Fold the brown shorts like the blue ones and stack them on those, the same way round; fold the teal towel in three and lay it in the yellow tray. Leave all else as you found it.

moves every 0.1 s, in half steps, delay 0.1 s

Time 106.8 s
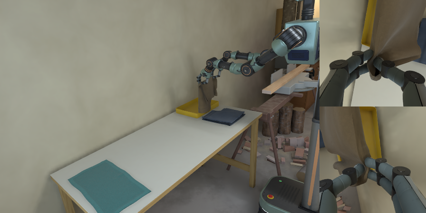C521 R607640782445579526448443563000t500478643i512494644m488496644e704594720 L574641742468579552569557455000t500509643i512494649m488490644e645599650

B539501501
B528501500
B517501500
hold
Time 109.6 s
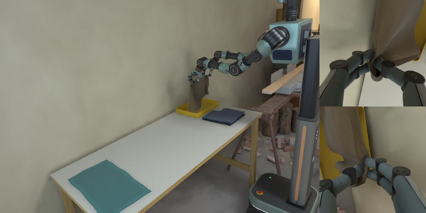C521 R592639793445579526448443563000t500478643i512494644m488496644e690595731 L560641753467579552569557455000t500509643i512494649m488490644e631599662

hold
hold
hold
hold
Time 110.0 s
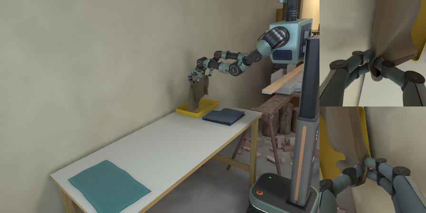C521 R592639793445579526448443563000t500478643i512494644m488496644e690595731 L560641753467579552569557455000t500509643i512494649m488490644e631599662

hold
R506500498 L503500497
R506504498 L503504497
R506510501501500502500 L503510497501500502500
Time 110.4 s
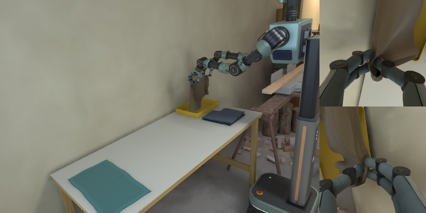C521 R593639793445579526448443563000t500478643i512494644m488496644e690595731 L560641753467579552569557455000t500509643i512494649m488490644e631599662

R506514501 L505516496
R507522499501500502500 L506524498501500502500
R509528498503500503500 L506530498503500503500
R512534498504502502500 L507534496
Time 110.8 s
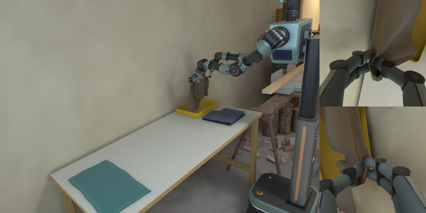C521 R593643794444579527448442563000t500478643i512494644m488496644e691595731 L561645753467579552568558456000t500509643i512494649m488490644e632600661

R510536497504502502500 L508534494503498503500
R509534495503500503500 L506534492
R511534494503500503500 L506536492501500504500
R512534493 L508536491501500504500
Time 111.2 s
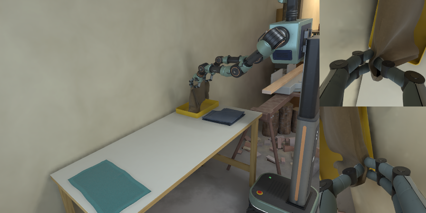C521 R594651794443577529450440562000t500478643i512495644m488496644e692598730 L562652753465577553568560457000t500509643i512494649m488490644e633602660

R514534491501500502500 L511536488503500503500
R515534490503500503500 L514534486
R517534486 L514536483501500502500
R518532485 L513532484503498503500
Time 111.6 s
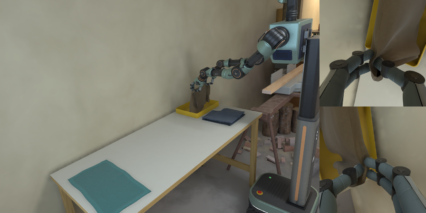C521 R596659792442576530451438562000t500478643i512494644m488496644e694601729 L563661752464576554567562458000t500509643i512494649m488490644e635605658

R518532485501502502500 L514534483
R520532486 L517532483501500502500
R521534485501500502500 L519536482
R523530484 L520532481
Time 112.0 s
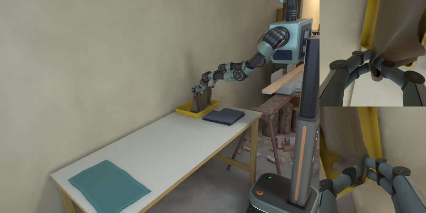C521 R599666789442575531452438562000t500478643i512494644m488496644e697605726 L566668749463575555566563459000t500509643i512494649m488490644e638608656

R523528481498500501500 L521528478502500499500
R525516480497500503500 L522516477503500497500
R528508477496500501500 L525510474502500496500
R531504477496498501500 L527504473501502494500
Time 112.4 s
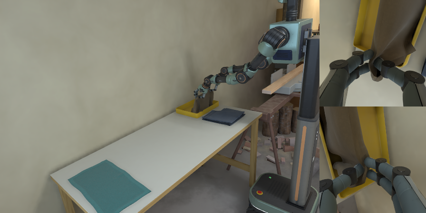C521 R603672786441575530453438562000t500478643i512495644m488496644e701610723 L570674746464574556567563460000t500509643i512494649m488490644e641612653

R529500479494498502500 L527500473501502494500
R527500480 L525500477502500496500
R523498484496500501500 L520500481502500496500
R515498487 L514498486
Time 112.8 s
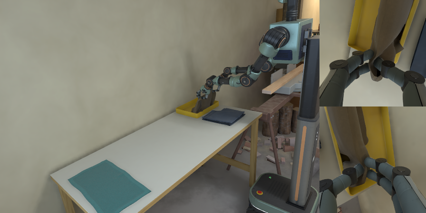C521 R608673782440575527453439564000t500478643i512494644m488496644e706615718 L575675741467575557569560460000t500509643i512494649m488490644e646617648

R509498492497500500500 L510498490
hold
hold
hold
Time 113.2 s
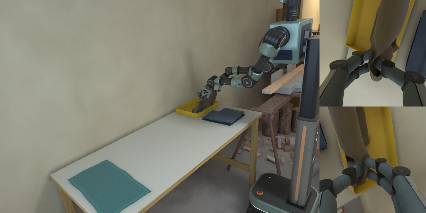C521 R610673780439576525453441565000t500478643i512494644m488496644e708617717 L577675739468575557570560461000t500509643i512494649m488490644e648619646

L502498496
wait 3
B493500500
B479500500
L505496493500500500500 B463499500
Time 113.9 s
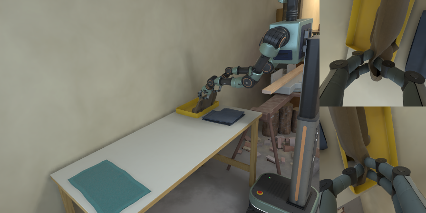C521 R610673780440576525453441565000t500478643i512494644m488496644e708617716 L577675739468575557570560460000t500509643i512494649m488490644e649619646

B451499500
B444499500
B443499500
B448499500
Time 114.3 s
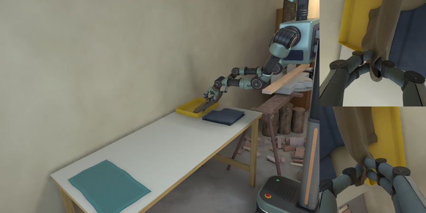C521 R625673767440576525453441565000t500478643i512494644m488496644e723618703 L592675726468575557570560460000t500509643i512494649m488490644e664619633

R494504508 B456499500
B471500500
B487500500
hold
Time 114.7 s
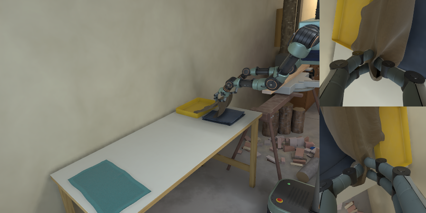C521 R640672753439575525453441565000t500478643i512494644m488496644e737617691 L607674713468575557570560461000t500509643i512494649m488490644e677618621

hold
hold
hold
hold
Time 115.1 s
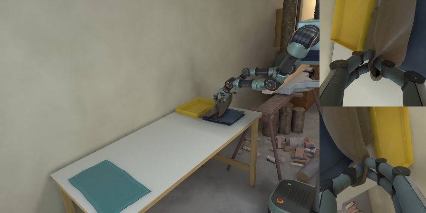C521 R638674755440576525453441566000t500478643i512494644m488496644e737617691 L605676714468576557570559460000t500509643i512494649m488490644e677618620

hold
hold
hold
hold
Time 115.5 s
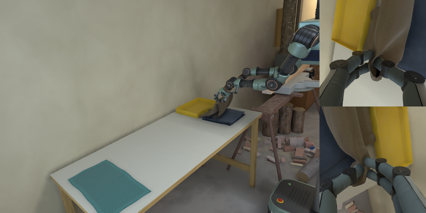C521 R640673753439576525453441565000t500478643i512494644m488496644e737617690 L607674713468575557570560461000t500509643i512494649m488490644e678619620

R502498499 L502498499
L503496497
hold
R503496497
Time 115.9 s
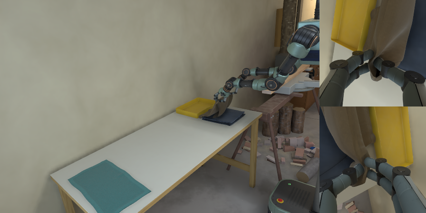C521 R639673754440576525453441565000t500478643i512494644m488496644e737617690 L606675713468576557570559460000t500509643i512494649m488490644e678619620

hold
hold
hold
hold
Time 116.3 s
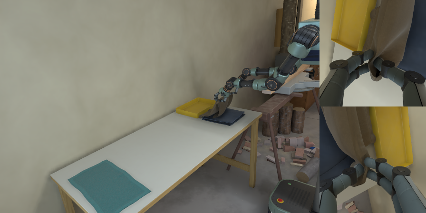C521 R639673754440576525453441565000t500478643i512494644m488496644e737617690 L607675713468576557570559460000t500509643i512494649m488490644e678619620

hold
hold
R505498496 L503498495
R506500495 L505502493
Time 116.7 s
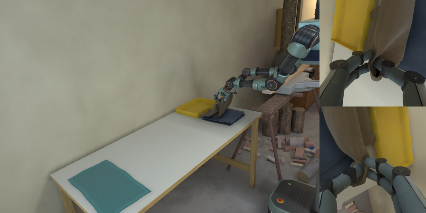C521 R639673754440576525453441565000t500478643i512494644m488496644e737617690 L607675713468576557570560460000t500509643i512494649m488490644e678619620

R509506492498500501500 L508506491502500499500
R511510491 L510510490500500497500
R517516489497500500500 L514514486500500497500
R518520485496498501500 L517518483500502497500
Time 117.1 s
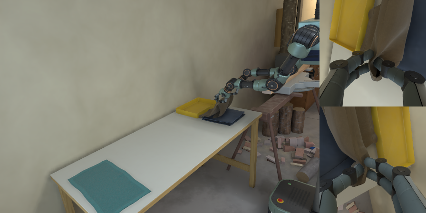C521 R640675752439576524453441566000t500478643i512494644m488496644e739618690 L608677712469576557571559461000t500509643i512494649m488490644e679619619

R520522483496498501500 L519522482502502496500
R521524485496498501500 L517524480
R522524482 L517526480502500496500
R522526482497500500500 L520526481
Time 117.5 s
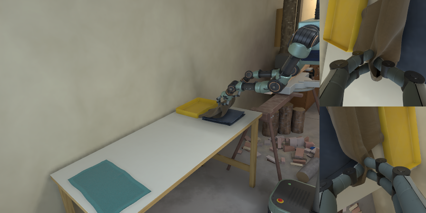C521 R644680749439576521453443567000t500478643i512494644m488496644e742620688 L611682709471576558572557460000t500509643i512494649m488490644e681621616

R520526483497500500500 L517524480500500497500
R520526483 L517526480
R520524483498500501500 L519526482
R520526483 L519526482502502499500
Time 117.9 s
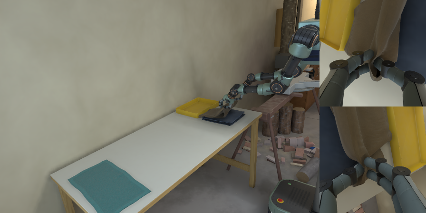C521 R648686746439577520452444568000t500478643i512494644m488496644e745622686 L615688705473576559573556461000t500509643i512494649m488490644e683623613

R520526483498500501500 L520528481
R519526482 L517528480
R520526483 L519526482
R520528483498500501500 L519526482502500499500
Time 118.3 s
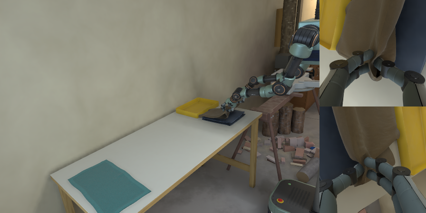C521 R652692743438576519453445569000t500478643i512494644m488496644e748624684 L619694702474576560573556461000t500509643i512494649m488490644e685624610

R522528482 L519526482
R520526483501500502500 L520528481501498502500
R520526483503500503500 L520528481
R522526482 L520526481
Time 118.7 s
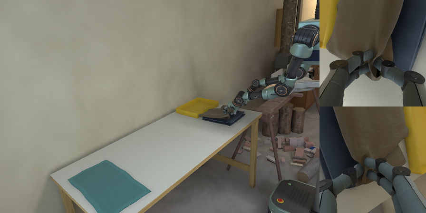C521 R656698739438576519453445569000t500478643i512494644m488496644e751625682 L623700698474576560574556461000t500509643i512494649m488490644e687626608

R520524483501502502500 L519524482501500502500
R520524483501502502500 L517524483503498503500
R514518486501500502500 L514520486
R512514490501500502500 L514516486
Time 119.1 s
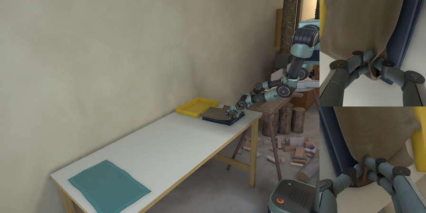C521 R660704736437575520455443569000t500478643i512494644m488496644e753626679 L626706695472574561573557463000t500509643i512494649m488490644e690627606

R511508494 L511510491
R508506494 L506506495
hold
L502502496
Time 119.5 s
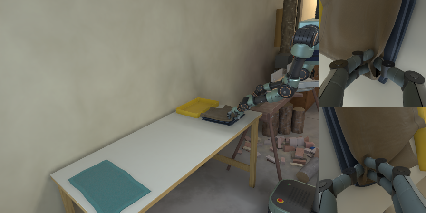C521 R661707734436574521455442568000t500478643i512494644m488496645e754627678 L628708693472574561573558463000t500509643i512494649m488490644e691627605

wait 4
Rt500524490i500486490m500484489 Lt500477487i500527484m500513494
Rt500513496i500503498m500502497 Lt500492495i500509492m500502498
Rt500500501i500522502m500522501 Lt500511502i500488498m500489502
R503496500t500494503i500529503m500524502 Lt500518503i500481499m500485503
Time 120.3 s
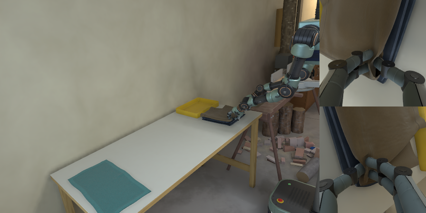C521 R661707734436574520455443568002t500481643i512498644m488500644e754627678 L628709693472574561573558463001t500509642i512492648m488489644e691627605

Rt500490503i500529502m500528502 L502498499t500520503i500480499m500484502
Ri500517501m500516501 Lt500511501i500483499m500491501
Rt500497500i500506500m500507500 Lt500508501i500494499m500497500
Lt500502500i500500501
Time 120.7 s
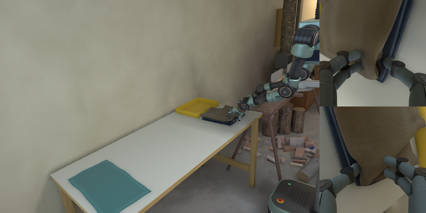C521 R662707734436574520455443568038t500472646i512527646m488527646e755627678 L629709693472575561573557463037t500527645i512472646m488473647e691627605

Rt500501500i500499500m500499500 Lt500499500i500503501
hold
R502496496 L502494499
hold
R503496497 L503496497
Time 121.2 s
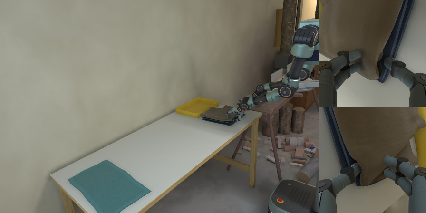C521 R662707734436574520455443568037t500473646i512526646m488526646e755627678 L628708693472574561573558463036t500527645i512474647m488473647e691627605

hold
R503496497 L503496497
hold
R503496497 L503496497
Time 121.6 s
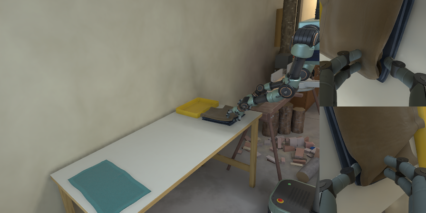C521 R662706734436574521455442568036t500473646i512526646m488526646e755627678 L629708693472574561573558463036t500527645i512474647m488473647e691627604

hold
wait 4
L500498500
hold
hold
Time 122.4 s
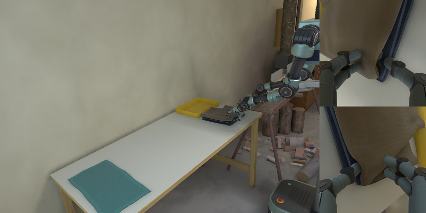C521 R662706734436574520455443568036t500473646i512526646m488526646e755627677 L629708693472574561573558463036t500527645i512474647m488473647e692627604

hold
R505494496 L502494496
R509490495 L505490493
R514482491499500498500 L510482487499502498500
R518474490499498498500 L513474481
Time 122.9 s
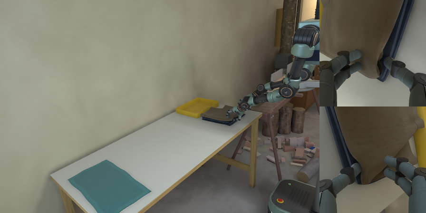C521 R663705733436574520455443569036t500473646i512526646m488526646e756627676 L629707692472574561573558463036t500527645i512474647m488473647e693627604

R518470490497498497500 L510468481497502497500
R516468494497498497500 L507466486496502495500
R510464500496498493500 L502464490493502495500
R504462505495496491500 L498462494492502494500
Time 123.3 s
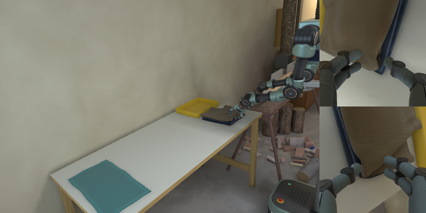C521 R666700732438576518453445569036t500473646i512526646m488526646e760628673 L631701689475576560574555461036t500527645i512474647m488473647e697628600

R501462504494496489500 L495462497491504495500
R501464504494496489500 L492460496491504495500
R499460506495496488500 L495458497489504493500
R499460506495496488500 L493458498489504493500
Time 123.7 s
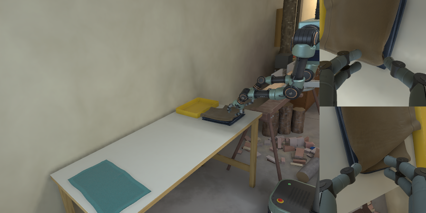C521 R667692733443581514447451570036t500473646i512526646m488526646e759628674 L630693688479581555575549456036t500527645i512474647m488473647e697628601

R497460505494496489500 L490460500489504493500
R492458509494496489500 L488460502491504492500
R490458513494496489500 L485456507491504492500
R489458515494496489500 L484456508489504493500
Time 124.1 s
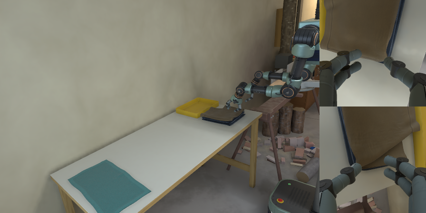C521 R666684734450586509442459570036t500473646i512526646m488526646e756627677 L628685688485586549576542450036t500527645i512474647m488474647e693627604

R489462515495496491500 L482460510491504495500
R489468512496498493500 L486468509493502495500
R491476508498498494500 L489474506495502497500
R495484504499498496500 L494484505496502498500
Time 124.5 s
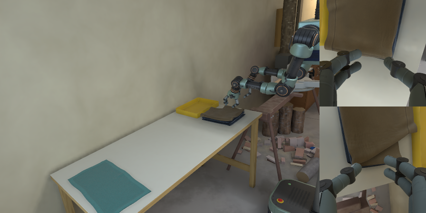C521 R663676738455589504437465570036t500473646i512526646m488526646e750625683 L624677690490589544576535446036t500527645i512474647m488474647e687625609

R498490501 L498490501
hold
hold
hold
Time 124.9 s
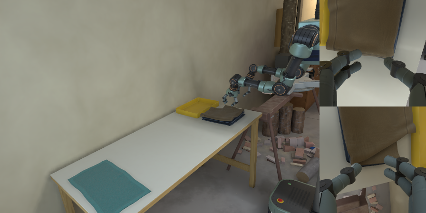C521 R663674738457590504436467569036t500473646i512526646m488526646e748624684 L623675691491590542576533444036t500527645i512474647m488474647e685625610

R506496495497502500500 L498496501497502497500
R514494489495502497500 L495494504496504495500
R524490482492504494500 L491490508492508491500
R532484479489506493500 L489486512488510489500
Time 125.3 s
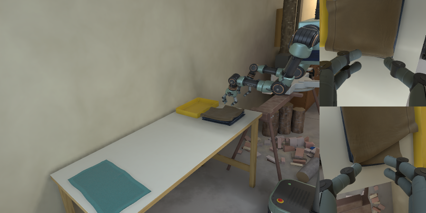C521 R664674737459591502436470571036t500473646i512526646m488526646e749624684 L623675692495591540576530442036t500527645i512474647m488474647e683624611

R538482477488506492500 L489482512487512487500
R539482475487506490500 L492482512487514487500
R540482472485506491500 L496480511486514486500
R538482474485506491500 L502478512487514487500
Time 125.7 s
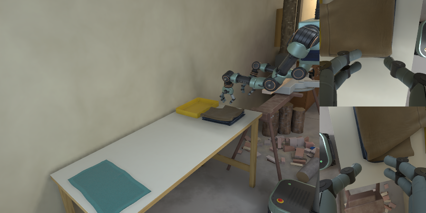C521 R672670732464593495438481576036t500473646i512526646m488526646e752625682 L621672694507595531572516432036t500527645i512474647m488474647e673618618

R539482475485506491500 L512478518488516492500
R539482475487506490500 L524478529488518495500
R541482474487506490500 L534478542487520497500
R536484475488506492500 L538480546489518499500
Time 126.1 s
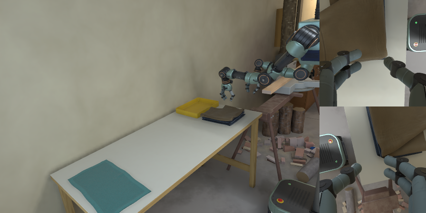C521 R680667726470594487441493581036t500473646i512526646m488526646e755627681 L624667699516597520564505423036t500527645i512474647m488474647e668611626

R527488483491504495500 L533484537492514499500
R518490488492504496500 L525488524494510499500
L512494508
L504496502
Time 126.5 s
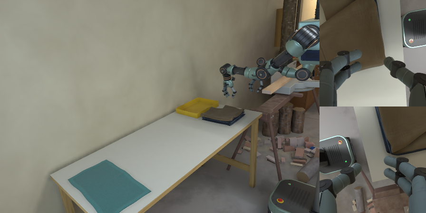C521 R686665723473594481444500583036t500473646i512526646m488526646e758627681 L630665707518598513556500417036t500527645i512474647m488474647e668604635

hold
hold
hold
B501502501
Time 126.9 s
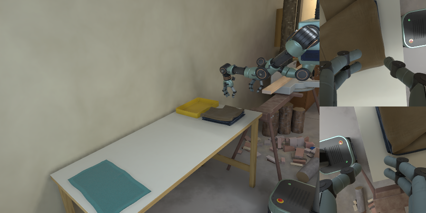C521 R686665723473594481444500583036t500473646i512526646m488526646e759627681 L630665707518597513556500417036t500527645i512474647m488474647e668603636

B502506502
B503511503
R498498494 B505516504
B507521505
